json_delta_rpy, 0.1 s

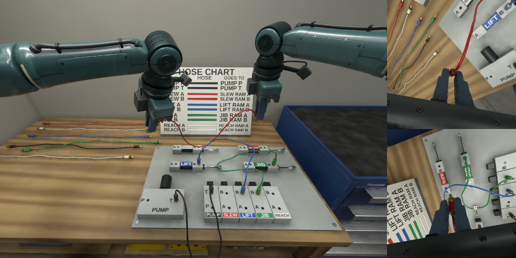R 569 -202 1096, 12 -11 -99, -99 5 -12, 11. L 505 119 1095, 25 29 -92, -81 -46 -36, 11. Base. Head 0 34. Camera 118 1 1347, 83 0 -56, 0 -100 0

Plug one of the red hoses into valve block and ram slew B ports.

{"right": {"position": {"x": 2.7, "y": -5.9, "z": -3.5}, "rotation": {"roll": 2.9, "pitch": 0.0, "yaw": -0.6}, "grip": 0.00}, "left": {"position": {"x": -7.5, "y": -14.0, "z": -2.7}, "rotation": {"roll": -3.0, "pitch": -1.3, "yaw": 2.3}, "grip": 0.00}}
